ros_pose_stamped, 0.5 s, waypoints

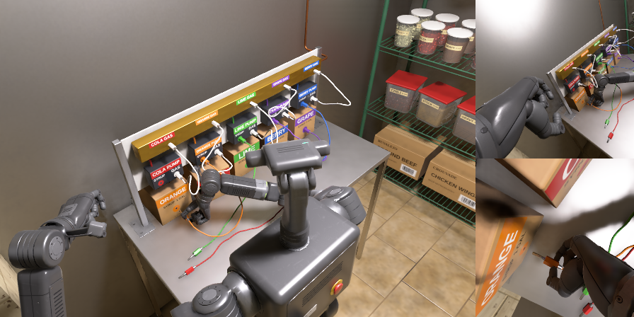R 528 25 44, 24 82 -51, 3 -54 -84, 4, tips 18 33 107, 18 59 108, 6 45 62, -10 43 56, -22 42 51. L 336 310 456, 21 -42 -88, -78 47 -41, 18, tips 17 -24 106, 17 -70 108, 6 -44 74, -10 -40 66, -21 -39 60. Base. Camera -333 405 1103, 61 -47 -64, -65 -76 -6
right_pose: {position: {x: 0.5278, y: 0.0247, z: 0.0440}, orientation: {x: -0.869, y: 0.048, z: -0.113, w: 0.479}}
right_gripper: {position: 0.0042}
right_thumb: {thumb_x: 0.0179, thumb_y: 0.0327, thumb_z: 0.1066}
right_index: {index_x: 0.0182, index_y: 0.0588, index_z: 0.1079}
right_middle: {middle_x: 0.0064, middle_y: 0.0449, middle_z: 0.0622}
right_ring: {ring_x: -0.0097, ring_y: 0.0426, ring_z: 0.0558}
right_little: {little_x: -0.0221, little_y: 0.0421, little_z: 0.0506}
left_pose: {position: {x: 0.3363, y: 0.3104, z: 0.4565}, orientation: {x: 0.457, y: -0.856, z: 0.243, w: 0.007}}
left_gripper: {position: 0.0180}
left_thumb: {thumb_x: 0.0167, thumb_y: -0.0238, thumb_z: 0.1062}
left_index: {index_x: 0.0169, index_y: -0.0701, index_z: 0.1076}
left_middle: {middle_x: 0.0062, middle_y: -0.0435, middle_z: 0.0743}
left_ring: {ring_x: -0.0096, ring_y: -0.0401, ring_z: 0.0656}
left_little: {little_x: -0.0211, little_y: -0.0389, little_z: 0.0597}
base: {forward: 0.0000, left: 0.0000, turn_left: 0.000}

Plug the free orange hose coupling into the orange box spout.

right_pose: {position: {x: 0.5444, y: 0.0249, z: 0.0428}, orientation: {x: -0.869, y: 0.044, z: -0.111, w: 0.480}}
right_gripper: {position: 0.0000}
right_thumb: {thumb_x: 0.0186, thumb_y: 0.0393, thumb_z: 0.1025}
right_index: {index_x: 0.0193, index_y: 0.0510, index_z: 0.1045}
right_middle: {middle_x: 0.0065, middle_y: 0.0445, middle_z: 0.0625}
right_ring: {ring_x: -0.0098, ring_y: 0.0428, ring_z: 0.0557}
right_little: {little_x: -0.0218, little_y: 0.0421, little_z: 0.0505}
left_pose: {position: {x: 0.3367, y: 0.3104, z: 0.4564}, orientation: {x: 0.456, y: -0.856, z: 0.243, w: 0.007}}
left_gripper: {position: 0.0181}
left_thumb: {thumb_x: 0.0168, thumb_y: -0.0237, thumb_z: 0.1067}
left_index: {index_x: 0.0165, index_y: -0.0704, index_z: 0.1077}
left_middle: {middle_x: 0.0063, middle_y: -0.0435, middle_z: 0.0744}
left_ring: {ring_x: -0.0097, ring_y: -0.0401, ring_z: 0.0656}
left_little: {little_x: -0.0209, little_y: -0.0388, little_z: 0.0597}
